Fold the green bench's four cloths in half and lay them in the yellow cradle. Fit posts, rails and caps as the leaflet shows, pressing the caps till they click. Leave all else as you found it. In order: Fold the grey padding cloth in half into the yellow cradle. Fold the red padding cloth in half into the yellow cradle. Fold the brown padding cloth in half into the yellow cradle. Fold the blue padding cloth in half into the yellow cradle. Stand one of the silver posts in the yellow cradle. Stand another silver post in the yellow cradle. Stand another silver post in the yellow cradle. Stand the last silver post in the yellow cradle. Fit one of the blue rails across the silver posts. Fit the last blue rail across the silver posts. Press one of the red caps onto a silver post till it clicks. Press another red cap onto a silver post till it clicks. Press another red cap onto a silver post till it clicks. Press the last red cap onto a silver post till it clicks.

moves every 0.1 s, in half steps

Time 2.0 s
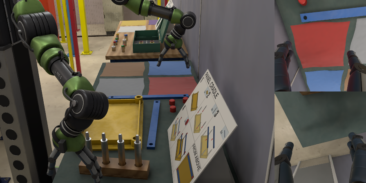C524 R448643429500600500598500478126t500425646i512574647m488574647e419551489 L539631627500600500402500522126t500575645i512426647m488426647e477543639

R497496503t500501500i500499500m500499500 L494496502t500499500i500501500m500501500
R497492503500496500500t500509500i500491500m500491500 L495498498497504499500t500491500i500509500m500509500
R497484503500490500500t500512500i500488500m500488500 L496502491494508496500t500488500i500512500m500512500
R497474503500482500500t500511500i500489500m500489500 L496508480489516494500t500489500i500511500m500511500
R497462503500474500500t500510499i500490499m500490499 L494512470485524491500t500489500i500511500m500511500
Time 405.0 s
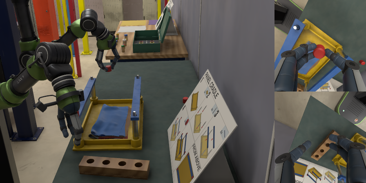C524 R448619442500600500446500584041t500470645i512529647m488529646e370608485 L461619589500600500587499548017t500517644i512483646m488483646e373608597

L399508503
L419508504498498501500
L439508504
L450510504
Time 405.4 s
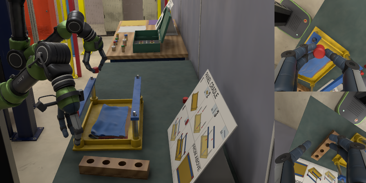C524 R448619442500600500446500584041t500470645i512529647m488529646e370608485 L445621590500600500587500549017t500517644i512483646m488483646e358607601

L462510503
L471508504
L482506503
L490506502
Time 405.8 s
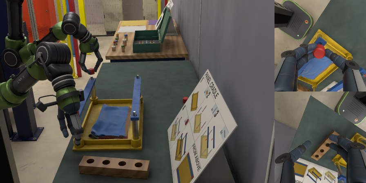C524 R448619442500600500446500584041t500470645i512529647m488529646e370608485 L441622591500600500587500549017t500517644i512483646m488483646e352606603

hold
hold
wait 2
L496500502501500502500
L496502502
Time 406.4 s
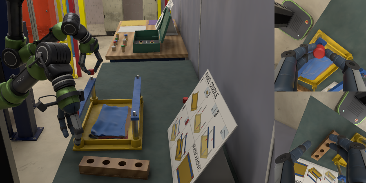C524 R448619442500600500446500584041t500470645i512529647m488529646e370608485 L441623591500600500587500549017t500517644i512483646m488483646e351606604

L496506502500500504500
L498508501498500505500
L498506501498500505500
L498504501500500504500
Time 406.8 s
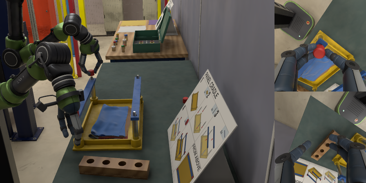C524 R448619442500600500446500584041t500470645i512529647m488529646e370608485 L440624591497600499587503550017t500517644i512483646m488483646e352606603

L498504501
L498504501
L498506501
L496506502
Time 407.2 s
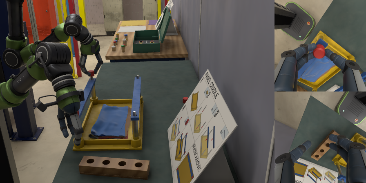C524 R448619442500600500446500584041t500470645i512529647m488529646e370608485 L441624591496600500587504550017t500517644i512483646m488483646e353606603

L496508502
L498508501
L498508501
L498508501
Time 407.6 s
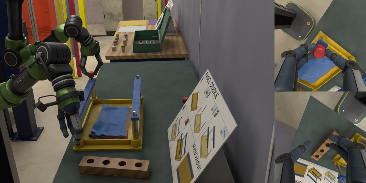C524 R448619442500600500446500584041t500470645i512529647m488529646e370608485 L440626591496600500587504550017t500517644i512483646m488483646e352606603

L498508501
L498508501
L498506501
L498506501
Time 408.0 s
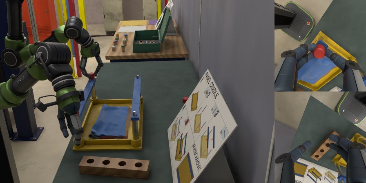C524 R448619442500600500446500584041t500470645i512529647m488529646e370608485 L440628591496600500587504550017t500517644i512483646m488483646e351605603

L497508499
L497508499
L497508499t500480491i500520491m500520491
L496504502
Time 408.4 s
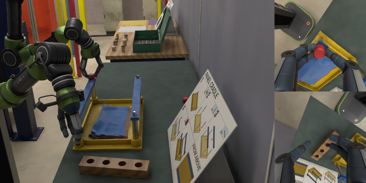C524 R448619442500600500446500584041t500470645i512529647m488529646e370608485 L441629591496600500587504550016t500517644i512483646m488483646e351605603

hold
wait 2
L498506501
L498510501
L498512501
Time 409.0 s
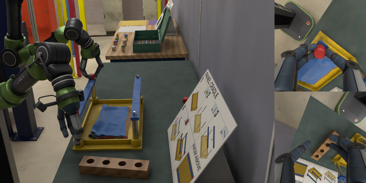C524 R448619442500600500446500584041t500470645i512529647m488529646e370608485 L441629591496600500587504550016t500517644i512484645m488484645e350605603

hold
L496514502
hold
hold
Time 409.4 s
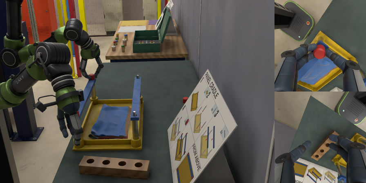C524 R448619442501600500446500584041t500470645i512529647m488529646e370608485 L440629591496600500587503550016t500517644i512484645m488484645e350605604

L498512501
L498514501
hold
L496514502
hold
Lt500477489i500516494m500517494
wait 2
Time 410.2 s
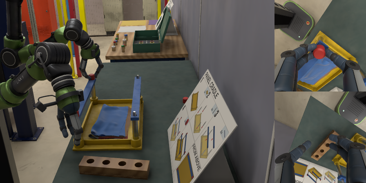C524 R448619442501600500446500584041t500470645i512529647m488529646e370608485 L441629591497600500587503550016t500517644i512483645m488484645e350605604

L498500501
L498498501
L498496501
L498492501t500478490i500518493m500519492
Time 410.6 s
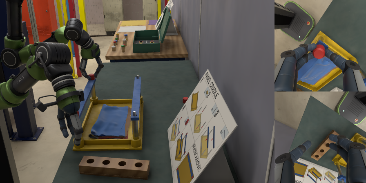C524 R448619442500600500446500584041t500470645i512529647m488529646e370608485 L441629591496600499587504550016t500516643i512483645m488483646e351605603

hold
hold
hold
hold
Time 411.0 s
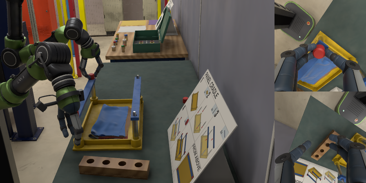C524 R448619442500600500446500584041t500470645i512529647m488529646e370608485 L440628591496600500587504550016t500516644i512483645m488483646e351605603

hold
L498502501
L498504501
L496504502
Lt500484494i500514495m500515495
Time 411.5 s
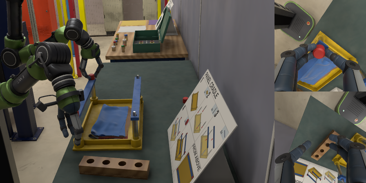C524 R448619442500600500446500584041t500470645i512529647m488529646e370608485 L440629591496600499587504550016t500516644i512483645m488483646e350605603

Lt500494498i500505498m500505498
Lt500501500i500499500m500499500
Lt500502500i500498500m500498500
Lt500503500i500497500m500497500
Li500497500m500497500
Lt500502500m500497500
L498500501
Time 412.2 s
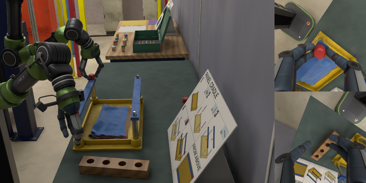C524 R448619442500600500446500584041t500470645i512529647m488529646e370608485 L440629591496600500587504550026t500521644i512478646m488479646e350605604

Lt500503500i500497500m500496500
Lt500508500i500493500m500493500
Lt500508501m500493500
Lt500506501i500495500
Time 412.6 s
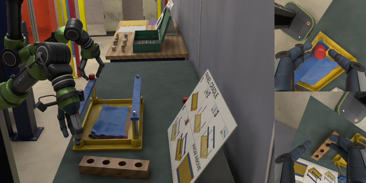C524 R448619442500600500446500584041t500470645i512529647m488529646e370608485 L440629591496600500587504550039t500529645i512472646m488472646e350605604

Lt500503501i500497501
hold
L498496501
L498484501t500501500
L498468501
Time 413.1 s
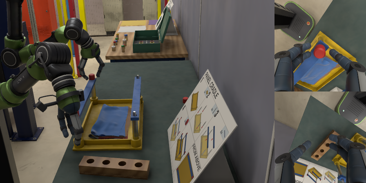C524 R448619442500600500446500584041t500470645i512529647m488529646e370608485 L440628591496600500587504550043t500531645i512470647m488471646e351605603

L497454499
L497448499
L497460499
hold
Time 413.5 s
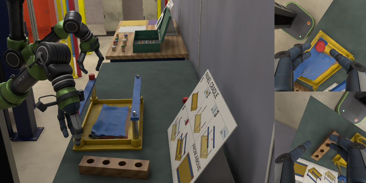C524 R448619442500600500446500584041t500470645i512529647m488529646e370608485 L440621591496600500587504550044t500531645i512470647m488471646e354606602

hold
L496498502
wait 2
L514498498
L533496495499502498500
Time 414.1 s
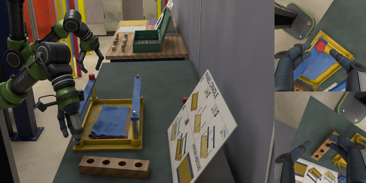C524 R448619442500600500446500584041t500470645i512529647m488529646e370608485 L441620591496600500587504550044t500531645i512470647m488471646e355606602

L557494491500504496500
L578492489500506496500
L596492486500508494500
L607492485500508494500
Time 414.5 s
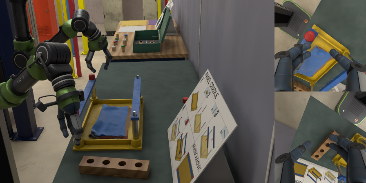C524 R448619442500600500446500584041t500470645i512529647m488529646e370608485 L450619589497600500588502547044t500531645i512470647m488471646e367608599

L613494485500508496500
L615494484500510496500
L617496483501510497500
L617498485499510498500
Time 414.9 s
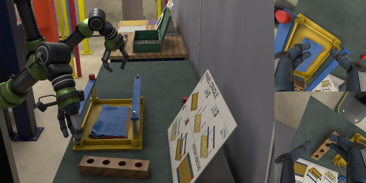C524 R448619442500600500446500584041t500470645i512529647m488529646e370608485 L472619586499600500591501542044t500531645i512470647m488471646e384607595

L617498485499510498500
L617498485499512498500
L617498485499512498500
L616500486499512498500
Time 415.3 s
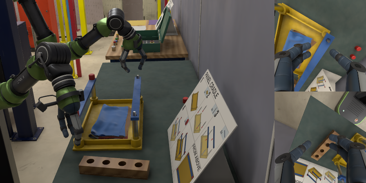C524 R448619442500600500446500584041t500470645i512529647m488529646e370608485 L492619583499600500593501536044t500531645i512470647m488471646e401603592

L616500486499510498500
L616500486499510498500
L618500487501510497500
L618500487501510497500
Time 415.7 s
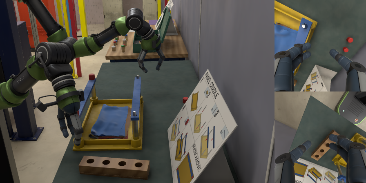C524 R448619442500600500446500584041t500470645i512529647m488529646e370608485 L512619580499600500595501530044t500531645i512470647m488471646e417596590

L616502488499510498500
L616506488499508498500
L616510488498508496500
L615512489498506496500
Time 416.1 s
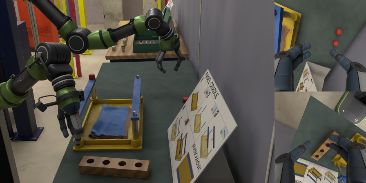C524 R448619442500600500446500584041t500470645i512529647m488529646e370608485 L533620578499600500597501525044t500531645i512470647m488471646e433584588

L608512489499506498500
L598512491
L579510493501504497500
L559508495
